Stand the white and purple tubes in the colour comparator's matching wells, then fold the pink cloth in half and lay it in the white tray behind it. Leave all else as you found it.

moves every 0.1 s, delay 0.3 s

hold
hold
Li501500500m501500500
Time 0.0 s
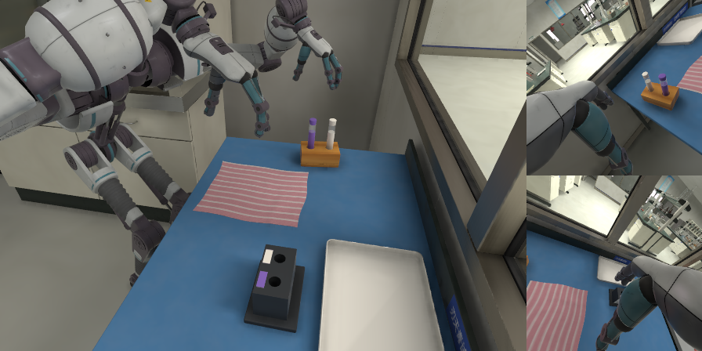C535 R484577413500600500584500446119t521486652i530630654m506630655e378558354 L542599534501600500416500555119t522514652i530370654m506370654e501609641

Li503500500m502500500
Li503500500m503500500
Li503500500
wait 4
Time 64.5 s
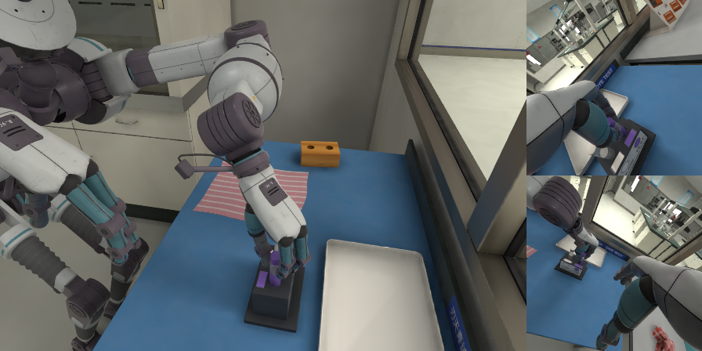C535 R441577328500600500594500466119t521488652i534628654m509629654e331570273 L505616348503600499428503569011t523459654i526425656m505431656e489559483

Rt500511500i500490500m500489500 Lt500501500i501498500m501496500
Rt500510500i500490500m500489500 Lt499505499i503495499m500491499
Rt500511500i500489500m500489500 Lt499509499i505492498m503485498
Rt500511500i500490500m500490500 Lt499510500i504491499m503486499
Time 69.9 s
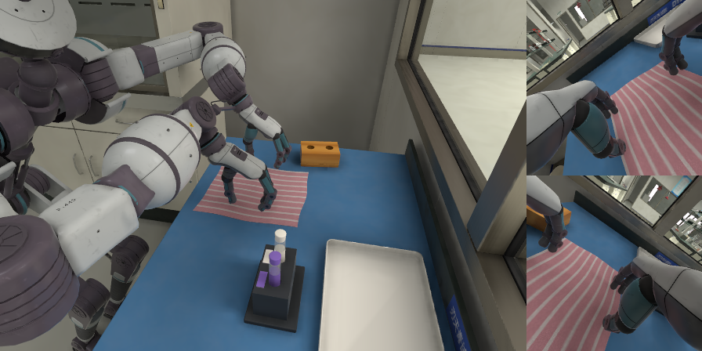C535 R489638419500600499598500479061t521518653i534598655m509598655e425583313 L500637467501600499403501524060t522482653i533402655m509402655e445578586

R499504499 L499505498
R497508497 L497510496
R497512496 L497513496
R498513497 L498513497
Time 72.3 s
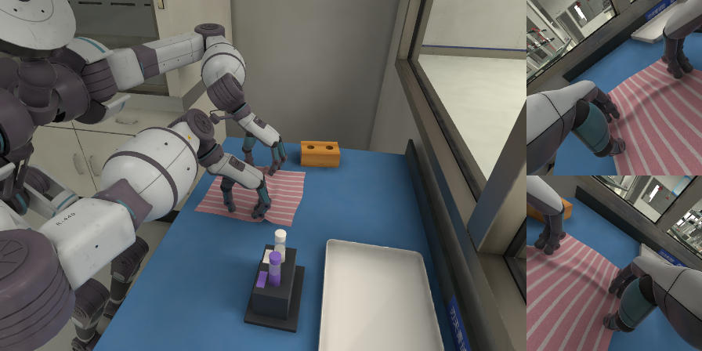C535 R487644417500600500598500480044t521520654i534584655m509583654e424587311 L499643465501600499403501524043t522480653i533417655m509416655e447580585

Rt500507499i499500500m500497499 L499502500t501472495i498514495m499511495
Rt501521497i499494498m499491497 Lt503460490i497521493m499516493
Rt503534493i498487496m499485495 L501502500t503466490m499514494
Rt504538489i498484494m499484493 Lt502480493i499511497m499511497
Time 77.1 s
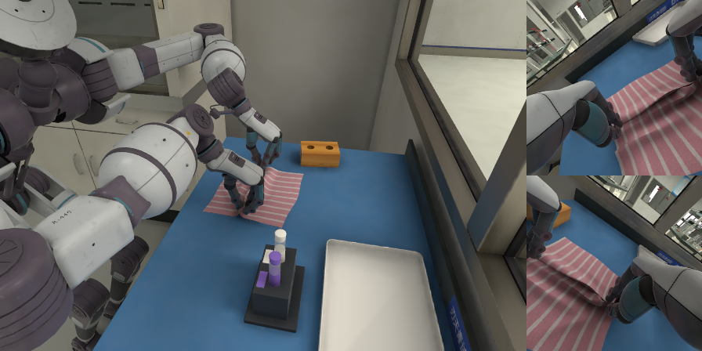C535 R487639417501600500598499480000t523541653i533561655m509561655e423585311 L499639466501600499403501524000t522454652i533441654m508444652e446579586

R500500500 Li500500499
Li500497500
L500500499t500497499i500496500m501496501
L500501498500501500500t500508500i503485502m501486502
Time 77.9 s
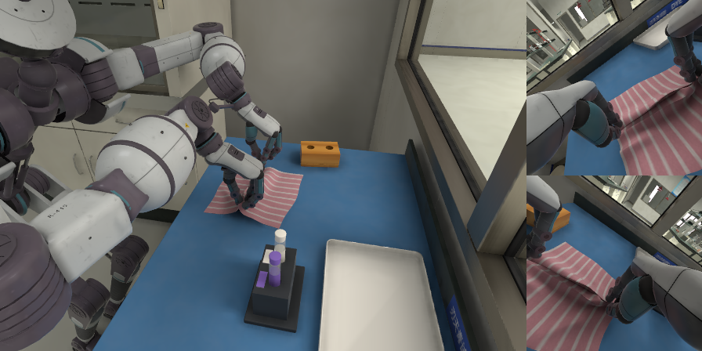C535 R487636417500600500598500480000t523541653i533561655m509561655e424584311 L499635466501600499403501525000t522454652i533438655m509436653e446578586

L501502493500503500500
L501503495500502500500m500499500
L500502496500502500500
L500502497
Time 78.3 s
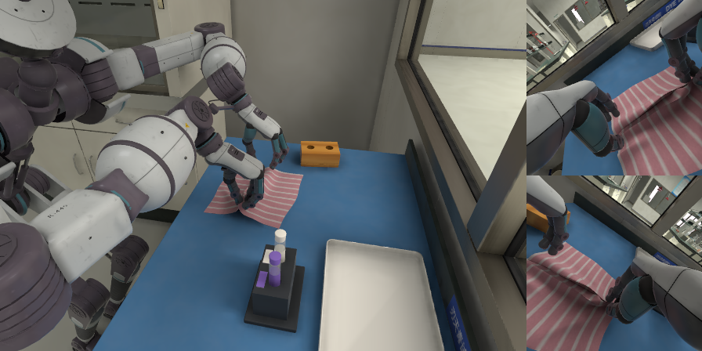C535 R487636417500600500598500480000t523541653i533561655m509561655e424584311 L499636464501600500404501528043t521475653i534411655m509410655e448578584

L501501497500501500500
hold
hold
hold
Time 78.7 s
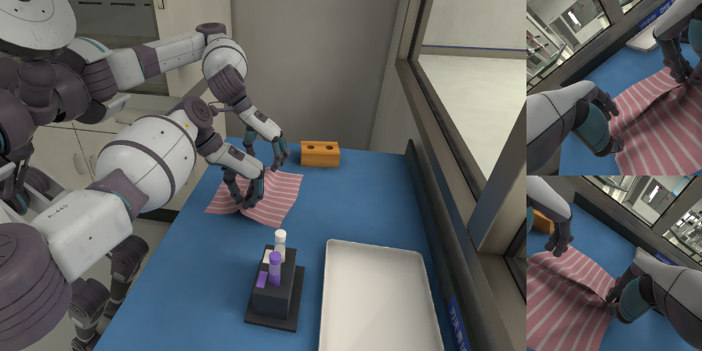C535 R487636417500600500598500480000t523541653i533561655m509561655e424584311 L499637462501600500405501531046t521476653i534409655m509409655e449578583

L499501501
L499506500
L500511500
L501514500
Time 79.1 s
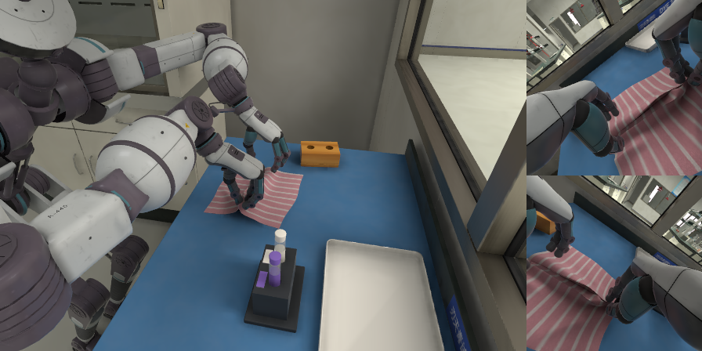C535 R487636417500600500598500480000t523541653i533561655m509561655e424584311 L499637461501600500405501531046t521476653i534409655m509409655e449578583

L500513500
L500509500
L500505500
L500503500
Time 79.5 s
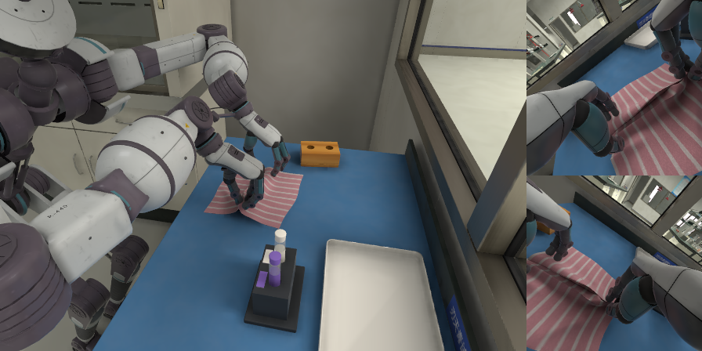C535 R487636417500600500598500480000t523541653i533561655m509561655e424584311 L499641461501600500405501531046t521476653i534409655m509409655e449580583

L499503500
L499503500
L500503500
hold
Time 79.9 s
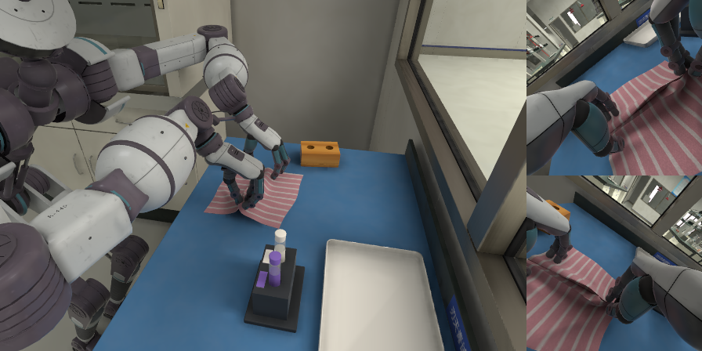C535 R487636417500600500598500480000t523541653i533561655m509561655e424584311 L499643461501600500405501531046t521476653i534409655m509409655e449580583

hold
Lt500498501i500502500m500502500
Lt500495500i500505500m500506500
Lt500491500i500509500m500509500
Lt500488500i500511500m500511500
Lt500488500i500501500m500507500
Lt500491500m500505500
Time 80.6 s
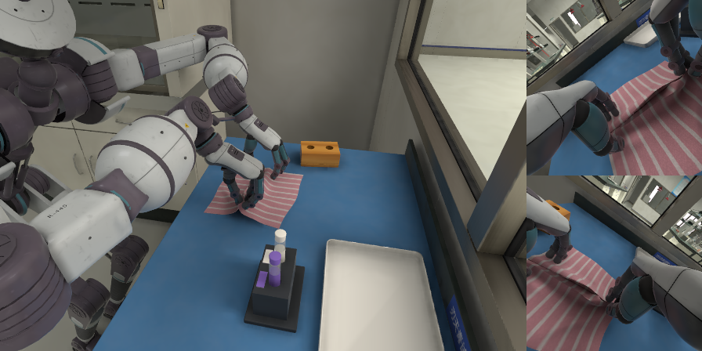C535 R487636417500600500598500480000t523541653i533561655m509561655e424584311 L499643461501600500405501531044t521475653i533410655m509411655e449581583

Lt500497500m500504500
L499503501t500500499i500504499m500501499
Lt502487496i499512498m500507497
Lt503474491i498519496m499512495
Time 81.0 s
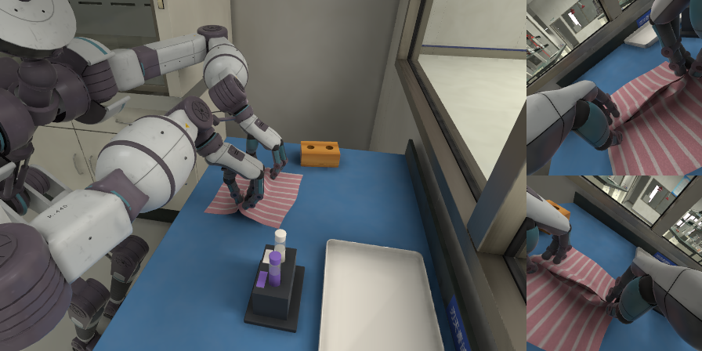C535 R487636417500600500598500480000t523541653i533561655m509561655e424584311 L500643461501600499405501531026t521463653i534412655m509421655e449581583

L499502500t504468487i498522494m499515493
L499502500m499511495
Lt501485494i499509497m500508497
Lt501489496i499508498m500507498
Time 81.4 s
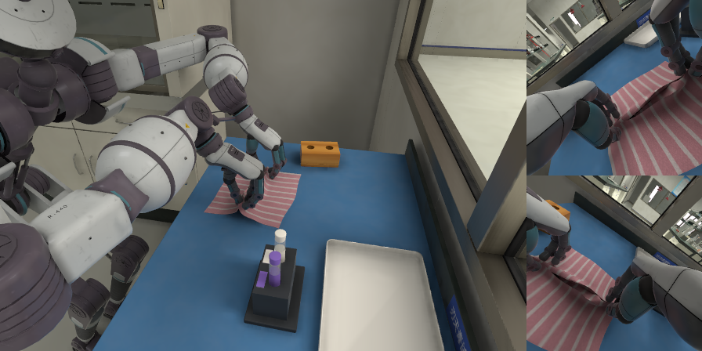C535 R487636417500600500598500480000t523541653i533561655m509561655e424584311 L500643461501600499405501531006t523450650i533420654m509429652e449581583

Lt500491497i499507499m500506499
Lt499495499i500505499m500504499
Lt499499501i500503500m500502500
Lt498502501i500502500m500501500
Lt498501501m500502500
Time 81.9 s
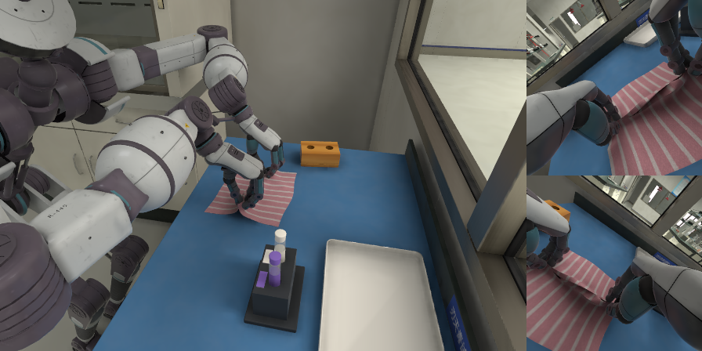C535 R487636417500600500598500480000t523541653i533561655m509561655e424584311 L499643461501600500405501531000t524444648i533426653m509432652e449581583

L500503500i500503499
hold
Lt498499500m500502499
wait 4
L500499500
L500494501
L501487501
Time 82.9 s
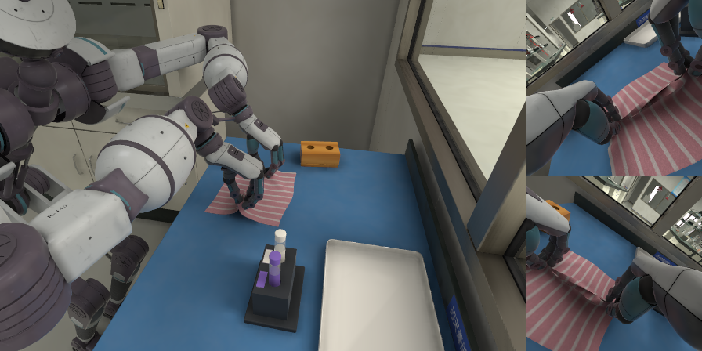C535 R487636417500600500598500480000t523541653i533561655m509561655e424584311 L499643461501600500405501531000t524445650i533426653m509432653e449581583

L501481501m500503499
L501482500
L500487500
Li499503500
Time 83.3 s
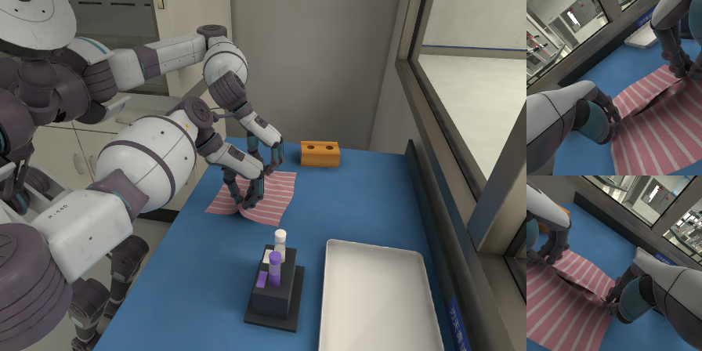C535 R487636417500600500598500480000t523541653i533561655m509561655e424584311 L500640462501600500405501531000t524446650i533427653m509433653e449580583

L500498501
Lt499497499
hold
Lm499503499
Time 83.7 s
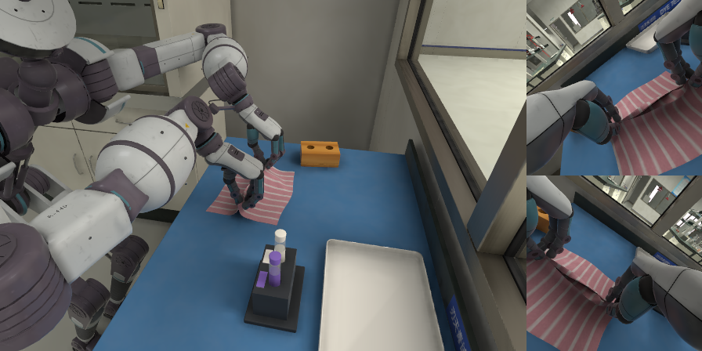C535 R487636417500600500598500480000t523541653i533561655m509561655e424584311 L500635462501600500405501531000t524446651i533428654m509433653e449579583

R500500499
R499500498 L501500502
R499500498 Lt499496499
hold
Li500503499
hold
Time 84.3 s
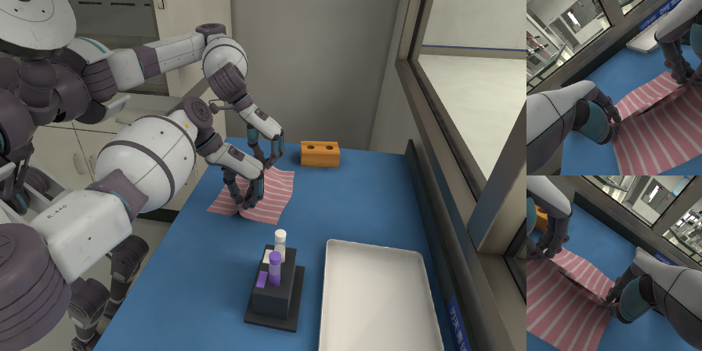C535 R487636416500600500598500480000t523541653i533561655m509561655e423584310 L500635462501600500405501531000t524447651i533428654m508434653e448579584

hold
R502495498 L502496499
R505489497 L504489498m500503499
R509478495 L509479495
R513469494500499499500e498481499 L513470493e509487491
R517460492 L517462490500499499500e511484488
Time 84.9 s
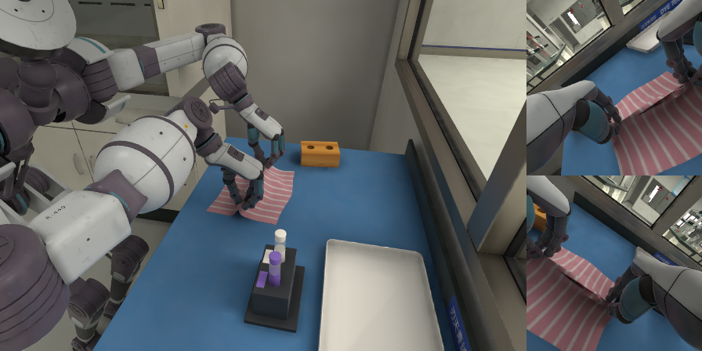C535 R487636416500600500598500480000t523541653i533561655m509561655e423584310 L500635462501600500405501531000t524447651i533428654m508434653e448579584

R521456490500499499500 L519458489t499495498e512482486
R526456488500499498500 L523458486500499499500
R530461485 L529461484500499498500
R537467481499499498500 L536468480499499498500
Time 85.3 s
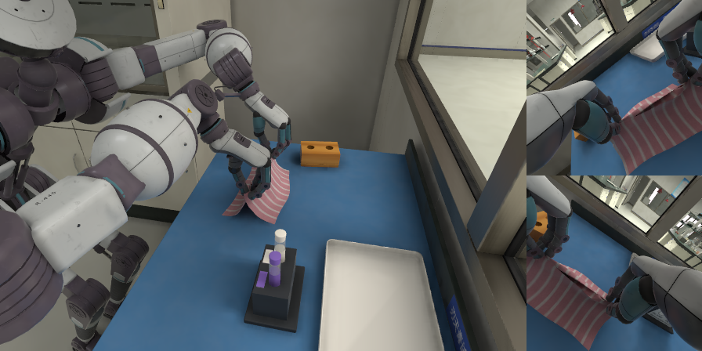C535 R492624414501600500598499481000t523541653i533561655m509561655e422577310 L505623460501600500405501531000t524447651i533429654m508434653e452574581

R543475478499498497500e500491502 L541477478499499498500e520487474
R548485476500498497500e501496502 L544486476499499497500e521488471
R550493474500498497500e502500502 L547493474500499497500
R550497471500498496500 L547498471499498497500
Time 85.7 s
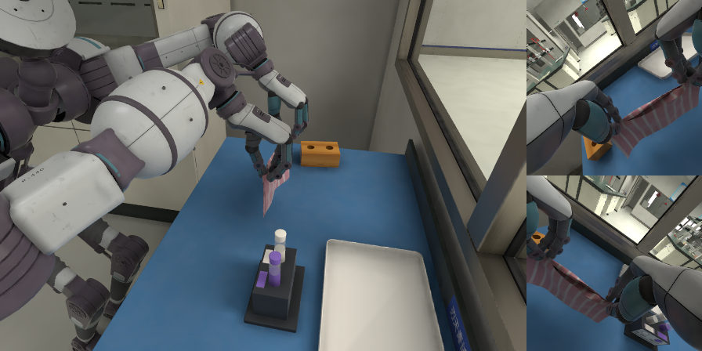C535 R505607408503600499598497482000t523541653i533561655m509561655e422570310 L517607453503600499404503529000t524447651i533429654m508434653e459568572

R549499469499498496500 L546500469499498497500
R545500465500499496500e501507500 L543500466499499496500e522497462
R541501460500499496500e499506498 L539500461499499496500e521496460
R536501454500499496500e496507494 L534500456499499496500e522497458
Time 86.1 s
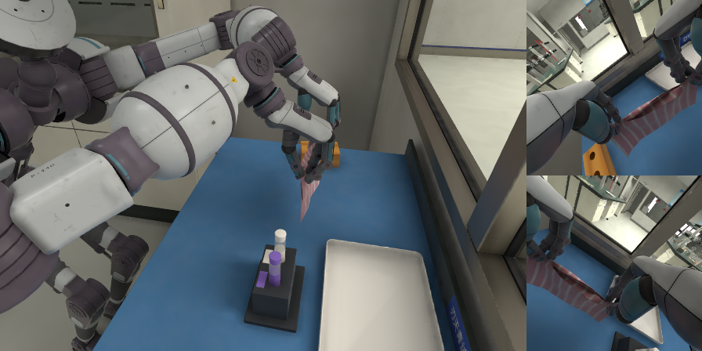C535 R525602398506600499599494485000t523541653i533561655m509561655e423569312 L536603443505600499404505528000t524447651i533429654m508434653e469564559

R531502451499499496500e494508493 L530502452499500496500e519498453
R526504449499500496500e491507490 L526504450499500496500e519499453
R523504448499500496500 L523505448499500496500e517500450
R520505447500500496500 L520505447499500496500e515500448
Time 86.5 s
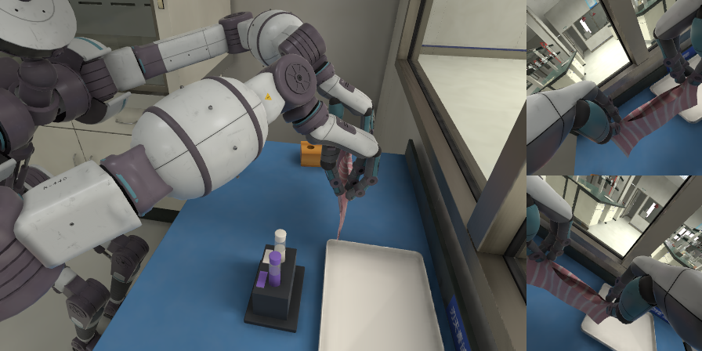C535 R543602382509600499599490487000t523541653i533561655m509561655e424572312 L553603428509600498404509526000t524447651i533429654m508434653e478563542

R519504446500500496500 L519504446499500496500e513500448
R519505445 L519504445499500496500e510504447
R519504446499500497500 L519504445499500496500e508504445
R519504446499501496500 L519505446499500496500e505504445
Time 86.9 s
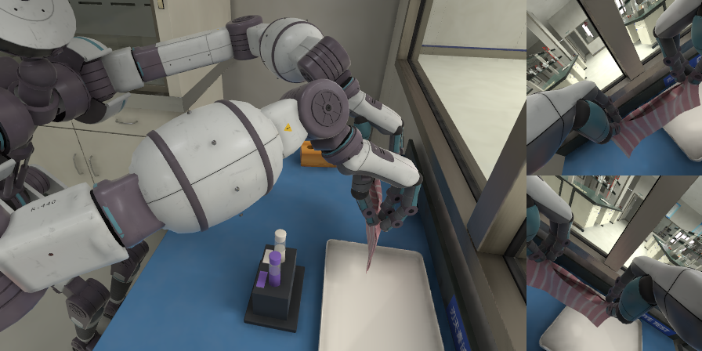C535 R554603361514599498598486488000t523541653i533561655m509561655e421574308 L564604407512599497404512526000t524447651i533429654m508434653e486562521

R518504448 L518505448e502505446
R516504453500500497500 L516504453498500497500e500504451
R511507462 L511506461498500497500
R503514474499500498500 L503514475499500497500
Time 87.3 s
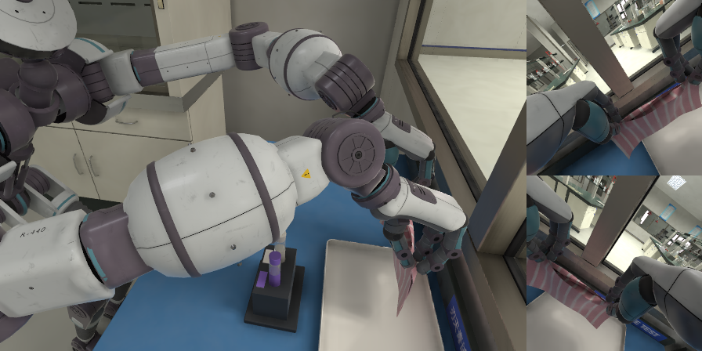C535 R563604339517598498598483488000t523541653i533561655m509561655e419577307 L572605385516599496405516526000t524447651i533429654m508434653e490563498

R495519486 L494520486
R487524496 L488525497
R483525502 L483525502500500500500
R481525505500500502500e484509487 L481526505500500502500e502507512
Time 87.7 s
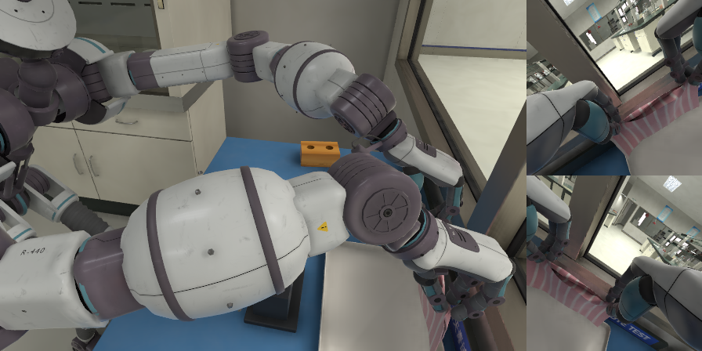C535 R568607323519598498597481488000t523541653i533561655m509561655e420580307 L577608368518598495405518526000t524447651i533429654m508434653e490566481

R480525505500500504500e486506489 L480523504501500503500
R479522505501500505500e487504490 L479522505501500504500
R479522505501500505500 L479522505502500505500
R479520504501500506500 L479521505502500506500
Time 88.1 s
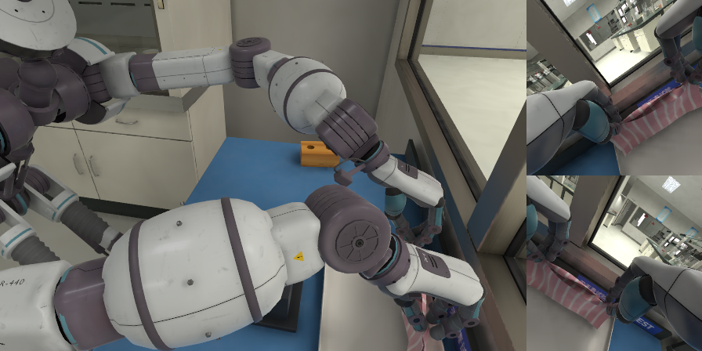C535 R562618322519598497597480488000t523541653i533561655m509561655e413585301 L571618368518598495405519525000t524447651i533429654m508434653e491570484

R479521505501500506500 L478521504502500506500
R479521505501500506500 L479521505501500506500
R479521505501500506500 L479520505501500506500e501505505
R479520505501500506500 L479520505502500506500e500503505
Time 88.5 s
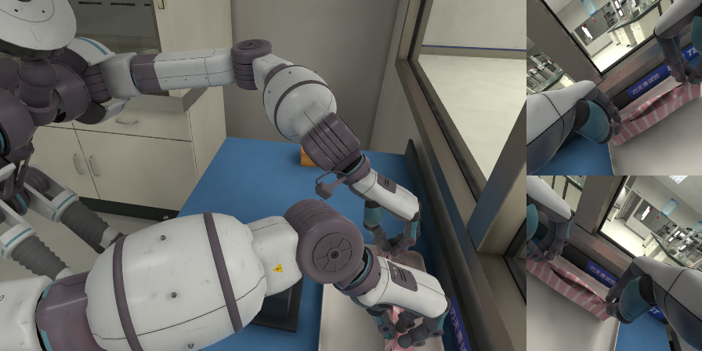C535 R553627324513599498598487488000t523541653i533561655m509561655e408587297 L562628370512599497404512526000t524447651i533429654m508434653e491573487

R480520504501500506500 L480519504502500505500
R484516504501500504500 L483517503502500504500
R489511502501500503500 L489512502501500503500
R495505501 L495505501
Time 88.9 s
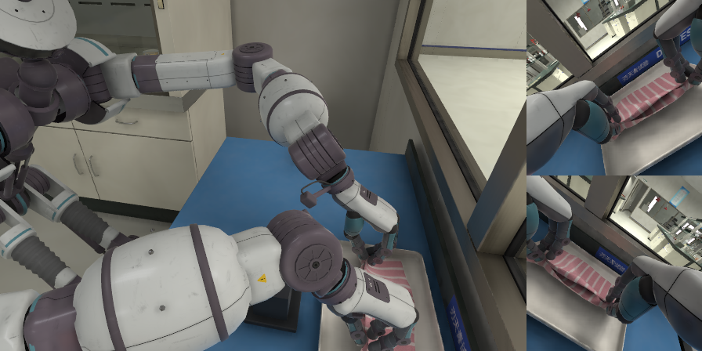C535 R543635326505600499599495487000t523541653i533561655m509561655e404590294 L553636372504600499403504526000t524447651i533429654m508434653e491575490

L498501501500500502500
R500500500500500501500
hold
hold
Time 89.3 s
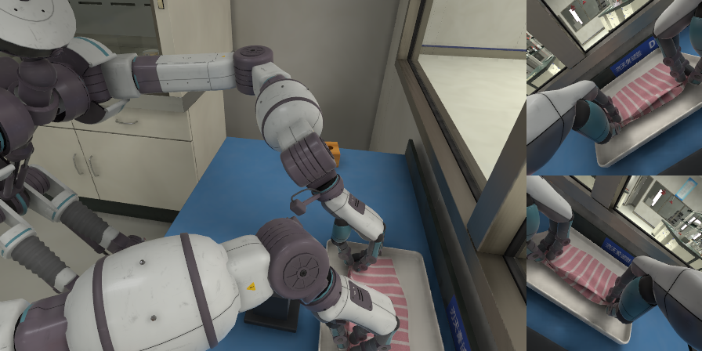C535 R538640327501600500599499487000t523541653i533561655m509561655e402591292 L547641373500600500403500526000t524447651i533429654m508434653e491577491

Rt500513497m499494497 Lt499496499
Rt499505498i501503501m500504499 Lt498505501i500496501m501494501
Rt499489500i502520502m500518500 Lt498522503i501483502m501479502
Rt499477500i501534500m500532501 Lt498534502i500480501m500471501
Rt499476501i501528500m500525500 Lt499530501i500480500m500476500
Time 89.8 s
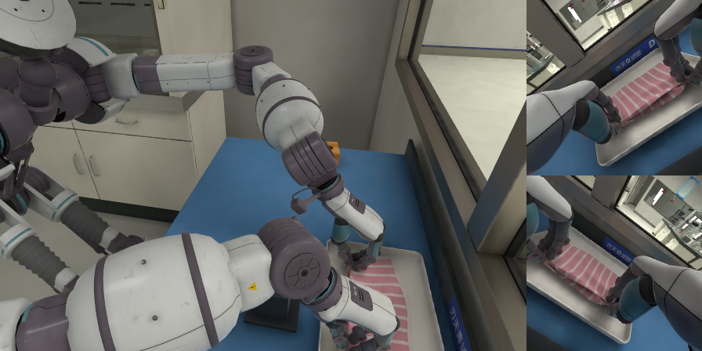C535 R538640327500600500599500487000t523541653i533561655m509561655e402591293 L547641373499600500403499526000t524447651i533429654m508434653e491577491

Rt500485500i498516498m500520499 Li500487500m500486500
Ri499508499 Li500493500m500494500
Ri499505499
hold
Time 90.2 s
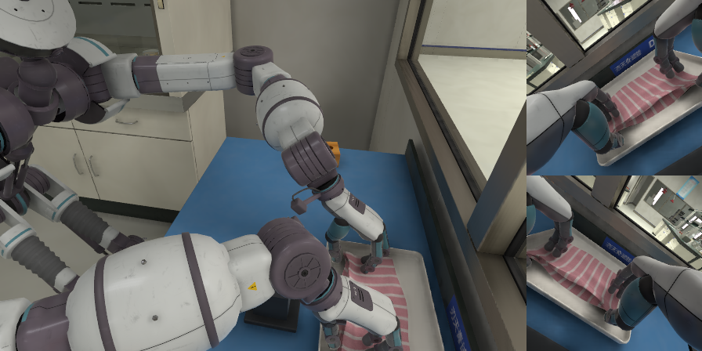C535 R538640327500600500599500487046t521523654i535590656m509589656e402591293 L547641373499600500403499526047t521476654i533409655m509408654e491577491

hold
hold
R500499500 L500499500
R500497500 L500498500
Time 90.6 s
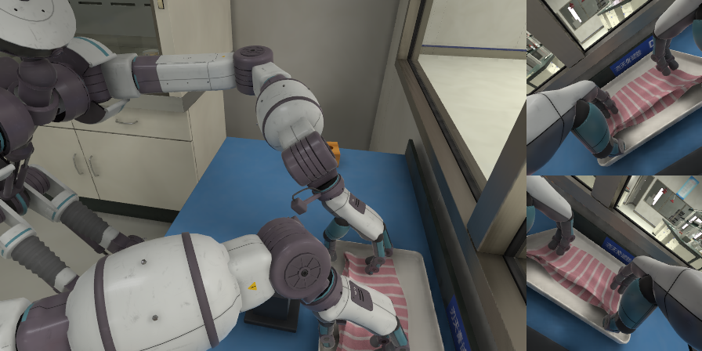C535 R538640327500600500599500487060t521517653i534598655m509598654e402591293 L547641373499600500403499526059t521482653i533402655m509402654e491577491

R500495500 L500496500t500502500
R500494501 L500494500t500501500
R500492501 L500491500
R499488500 L499488500
R497480500e498489498 L498480501e499488501
